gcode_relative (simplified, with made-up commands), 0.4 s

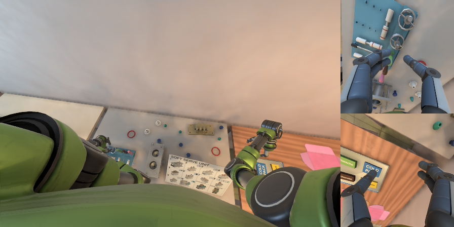R 394 -552 197, 0 0 -100, 87 50 0, 90, tips 0 -55 146, 12 53 147, -12 53 147. L 242 508 147, 0 1 -100, 94 34 0, 27, tips 0 22 146, 12 -21 147, -12 -21 147. Base. Camera 98 10 1022, 50 8 -86, 16 -99 0

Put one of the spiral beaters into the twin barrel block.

T2 G91 G1 X-3.7 Y4.2 Z-14.3 A0.0 B0.1 C0.5 S26.8
